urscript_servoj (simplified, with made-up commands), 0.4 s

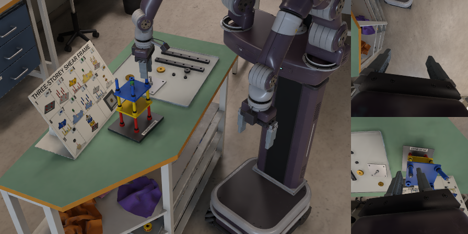R joints 23 24 29 95 0 31 38, 419 -338 1030, 0 0 -100, 87 50 0, 38. L joints 4 28 14 100 0 38 -4, 462 213 1075, 0 0 -100, 0 100 0, 94. Torso joints 833. Base. Camera 1354 778 2031, -53 -55 -65, -70 71 -2
right: servoj([0.3937, 0.4242, 0.5105, 1.6555, -0.0002, 0.5460, 0.6589])
right: rq_move(152)
left: servoj([0.0624, 0.4850, 0.2511, 1.7409, -0.0012, 0.6651, -0.0616])
left: rq_move(0)
set_torso([0.833])
set_base([0.000, 0.000, 0.0000])

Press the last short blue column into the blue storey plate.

right: servoj([0.5668, 0.2990, 0.5207, 1.7666, 0.0011, 0.5528, 0.4851])
left: servoj([0.0619, 0.4864, 0.2507, 1.7392, -0.0014, 0.6660, -0.0609])
set_base([0.000, 0.000, -0.0003])
